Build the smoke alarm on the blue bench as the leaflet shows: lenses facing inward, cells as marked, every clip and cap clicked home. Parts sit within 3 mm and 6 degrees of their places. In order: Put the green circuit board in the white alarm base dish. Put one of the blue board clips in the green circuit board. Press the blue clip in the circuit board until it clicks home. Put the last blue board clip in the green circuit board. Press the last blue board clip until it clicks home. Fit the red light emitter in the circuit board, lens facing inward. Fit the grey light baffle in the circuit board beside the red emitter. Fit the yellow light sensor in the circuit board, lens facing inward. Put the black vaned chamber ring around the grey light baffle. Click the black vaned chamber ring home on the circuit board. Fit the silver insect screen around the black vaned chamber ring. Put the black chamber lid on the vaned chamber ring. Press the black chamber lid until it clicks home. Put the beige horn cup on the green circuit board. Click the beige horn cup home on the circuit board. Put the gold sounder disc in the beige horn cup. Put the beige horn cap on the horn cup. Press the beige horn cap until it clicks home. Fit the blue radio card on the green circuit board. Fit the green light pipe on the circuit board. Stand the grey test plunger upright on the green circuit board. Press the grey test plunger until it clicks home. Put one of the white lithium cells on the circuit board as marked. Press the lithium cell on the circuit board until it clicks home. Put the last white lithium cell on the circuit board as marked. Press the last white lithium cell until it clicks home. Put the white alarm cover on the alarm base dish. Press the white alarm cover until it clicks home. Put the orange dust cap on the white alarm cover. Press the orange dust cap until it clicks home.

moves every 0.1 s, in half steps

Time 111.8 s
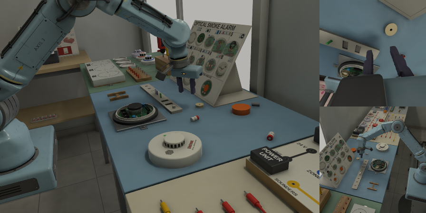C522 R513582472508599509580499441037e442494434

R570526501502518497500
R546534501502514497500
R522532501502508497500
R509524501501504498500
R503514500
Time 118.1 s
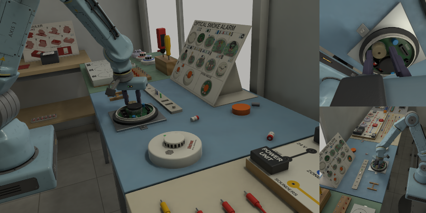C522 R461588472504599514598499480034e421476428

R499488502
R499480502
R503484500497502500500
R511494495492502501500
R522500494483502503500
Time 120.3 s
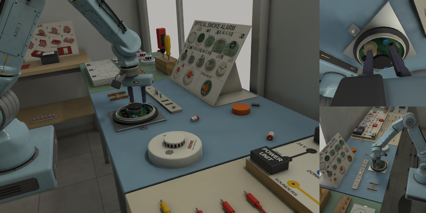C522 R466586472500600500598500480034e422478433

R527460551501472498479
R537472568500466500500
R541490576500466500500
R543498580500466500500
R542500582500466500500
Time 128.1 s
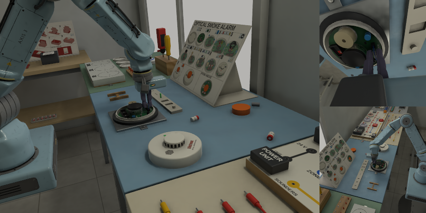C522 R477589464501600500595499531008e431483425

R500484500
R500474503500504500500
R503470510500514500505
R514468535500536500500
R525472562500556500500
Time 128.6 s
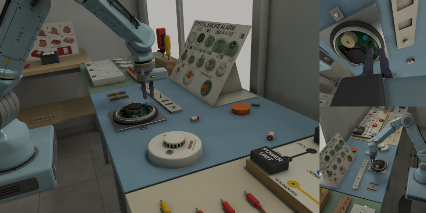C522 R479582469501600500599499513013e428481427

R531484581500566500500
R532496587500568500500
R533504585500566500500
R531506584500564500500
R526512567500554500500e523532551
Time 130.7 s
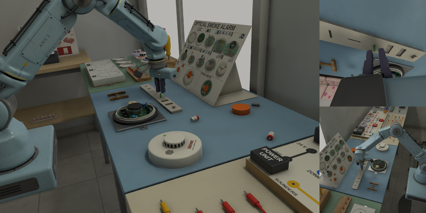C522 R489589497501600500578500437013e438494451

R500522500
R501514498
hold
R501502498
R500500500500500500493
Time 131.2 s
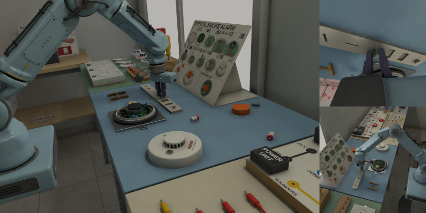C522 R490592497501600500578500437013e439495451

hold
R500500500
hold
R500500500500500500497
hold
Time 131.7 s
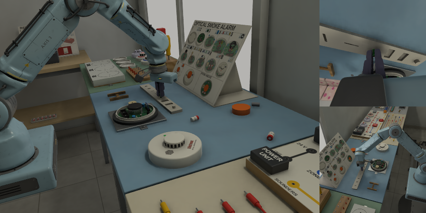C522 R490592497501600500578500437005e440495451

hold
hold
R500488500500502500500
R500474497500504500500
R495454479500514500500
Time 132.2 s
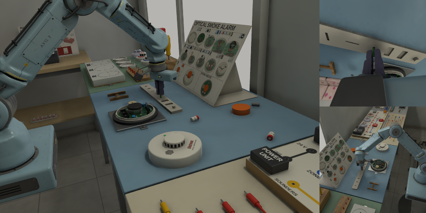C522 R490590496501600500577500436004e438494451

R489442457500524500500
R481452430500532500500
R477474412500534500500
R474490403500534500500
R473494404500532500500
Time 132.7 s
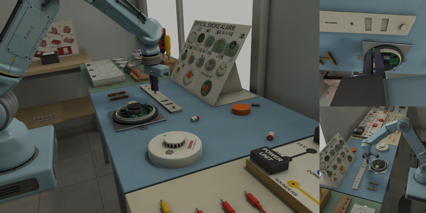C522 R484580477501600500556500417004e428482441

R475498408500532500500
R477500415500530500500
R483506431499524502500
R486514451499518502500
R493520473500510500500
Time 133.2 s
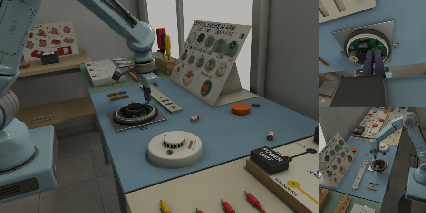C522 R479581457501600500534500406004e421477433

R497520488500506500500
R501514498
R500508500
hold
hold
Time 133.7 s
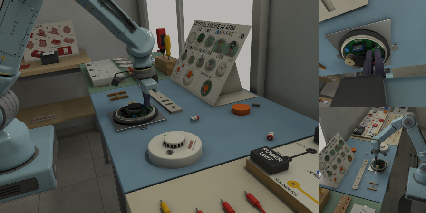C522 R478584455501600500532500405004e423478433

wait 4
R500508503
R500516503
R500516500
R500512500
R500512500
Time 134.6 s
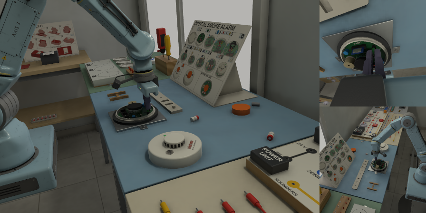C522 R479587456501600500532500405004e425479433

R500512500
R500508500
hold
hold
R501502498500500500505
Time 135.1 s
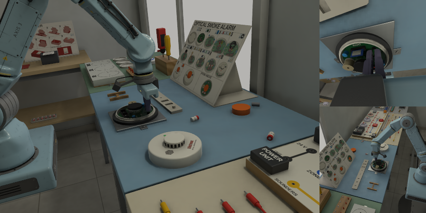C522 R478589456501600500532500405004e425480433

hold
hold
hold
R499490502
R499476502
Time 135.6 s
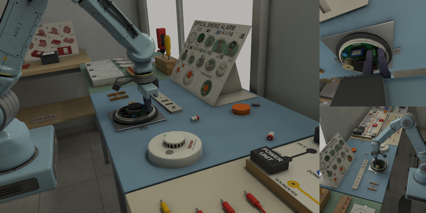C522 R478588456501600500532500405011e425479433

R499460502
R499448502
R499450502
R500464500
R502480501
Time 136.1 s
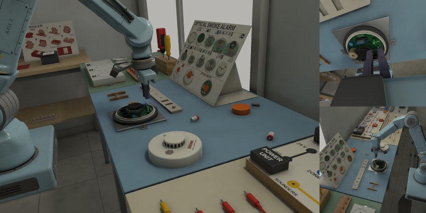C522 R478576456501600500531500405011e419475432

R500492500
hold
hold
B500496500
B500487500
B500474500
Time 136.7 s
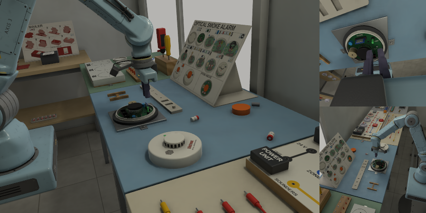C522 R479576454501600500532500405011e419475430

B500461500
B500451500
B500445500
B500441500
B500441500
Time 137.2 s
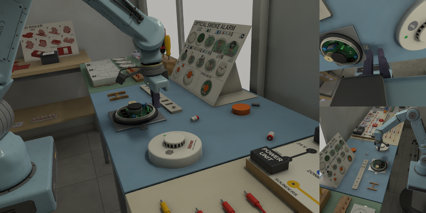C522 R488576429501600500532500405011e427475405

B500444500
B500451500
B500461500
B500472501
B500486501
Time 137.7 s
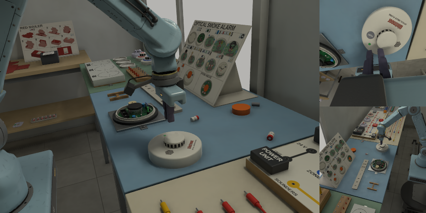C522 R496576405501600500532500405011e435475382

hold
hold
hold
hold
hold
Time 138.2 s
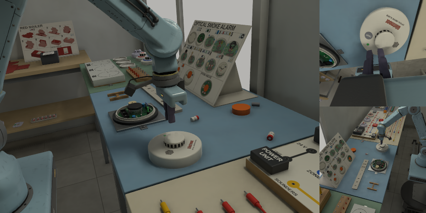C522 R496576405501600500532500405011e435475382

R518502513499516504500
R539504525497534510525
R558508539498552516500
R568506546500562520500
R575508554502568521500
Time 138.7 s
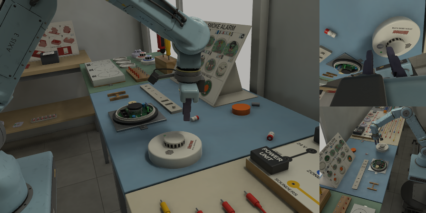C522 R509577414488599502491501400036e447483388

R575508554504568522500
R576506555508568520500
R576508555510566517500
R580506557513568517500
R580508557514568515500
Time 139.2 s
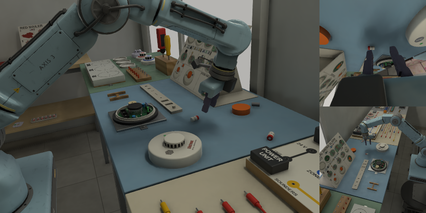C522 R530579429478595522432501426036e465503395

R581506555517570514500
R581506555519568511500
R585506556519570508500
R587506557520570507500
R586506554522568504500
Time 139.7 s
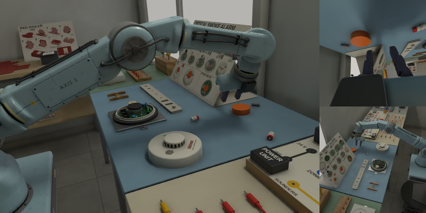C522 R552581445492587548402500482036e477525400

R589508551523568499500
R589512551521568495500
R587514550521568495500
R574518541517558493500
R559520530513548492500
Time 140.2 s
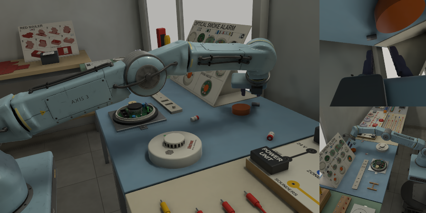C522 R573585458526577558408501539036e481543405

R539520518509534494500
R523522506506520495500
R510514500502510497500
R503506500
R502504501
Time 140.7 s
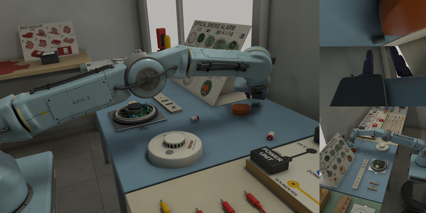C522 R577589459535574557414501551036e481545407

R500500500
hold
hold
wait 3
R499500502
hold
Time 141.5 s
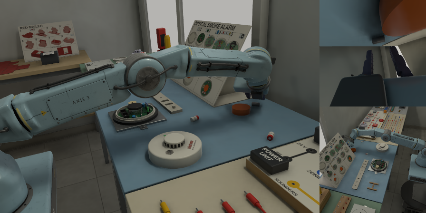C522 R577589459535574557414501551036e481544407

hold
hold
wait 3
R500512500
R498522499
R498526499
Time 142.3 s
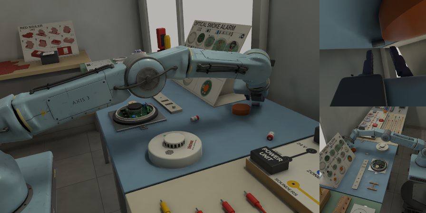C522 R576591459535574557414501551036e481544407

R500520500500500497500
R500514500
R499508502500500500500
hold
hold
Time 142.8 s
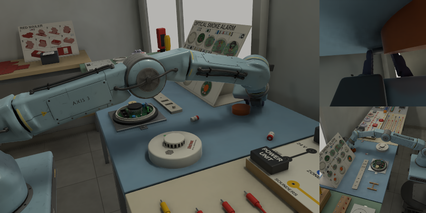C522 R576595460536574557414502551036e481545407

hold
R500500500500500500486
hold
hold
hold
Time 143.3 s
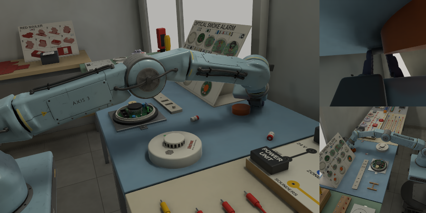C522 R576595460536574557414502551026e481545407

hold
R500500500500500500495
hold
hold
R500478500
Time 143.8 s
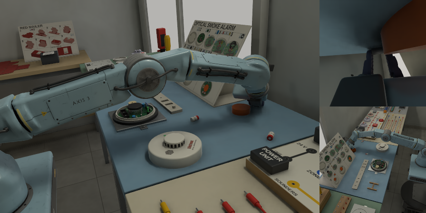C522 R576595460536574557414502551025e481545407

R497460498
R481458489500496500500
R466472478500494500500
R458476473500492500500
R452486468500492500500e480420459
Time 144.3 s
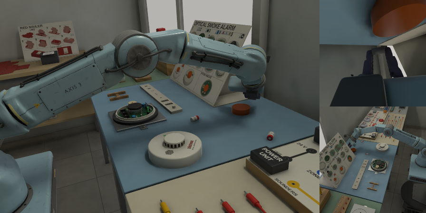C522 R570586456534574558412502548025e477528403

R441502463500490500500e480424446
R429508454502490501500
R420512450500488503500
R414514448499486502500
R417516448499488502500
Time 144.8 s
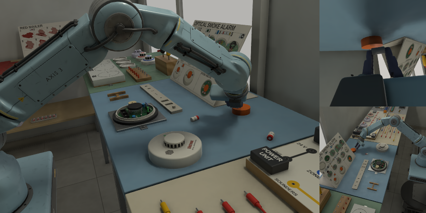C522 R551588443528574561408502539025e471509387

R424518451499488502500
R439518461500490500500
R457518471502492501500
R476520483
R489520492
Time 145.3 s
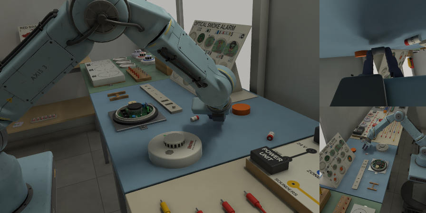C522 R536593434523574563405502532025e468503374

R497514498
R498508499
R501506498
R500506500
hold
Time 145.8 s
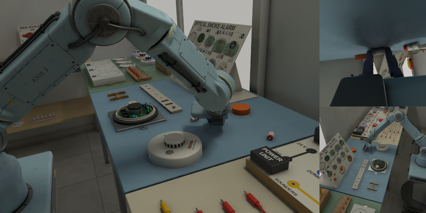C522 R536595434523574563405502532025e469505373

R500502500
hold
hold
R500504500
R500504500500500500510
R500504500500500500507
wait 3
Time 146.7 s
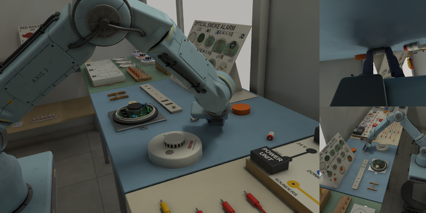C522 R536595433523574564405501532031e469505373

hold
R502498501
R502486501
R502472501497496500500
R498474499486482502500
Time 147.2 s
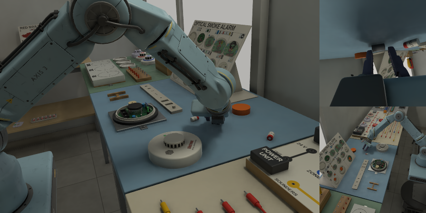C522 R536593434522574563405502531033e468503375

R495482497474466506488
R492486497464454506500
R492488497459448503500
R491490499457446499500
R491490499456444496500
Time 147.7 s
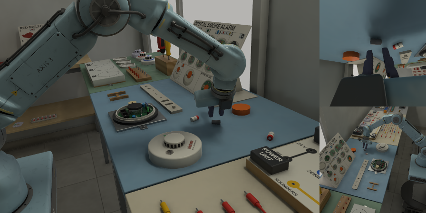C522 R534588433498592540401502489021e467503390

R491490499457444491500
R492492501458446487500
R490496503460446481500
R493496507462444478500
R494498505464444474500e469482539
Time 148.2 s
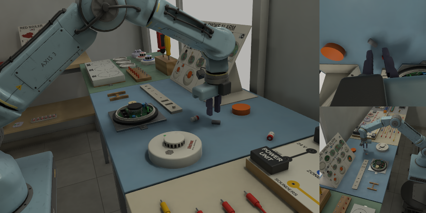C522 R532586433501600501419502441021e462503405

R494502508468446472500e466476534
R497504508472446467500e461472534
R500508507474448467500e461474531
R502512504481456472500
R503514502488470479500
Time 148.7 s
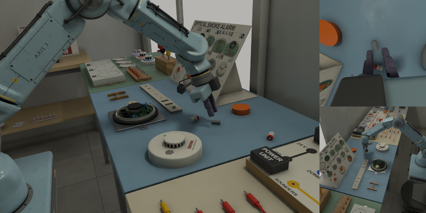C522 R532588435532593485456500410021e453497413

R502512501494484488500
R499508502
hold
hold
hold
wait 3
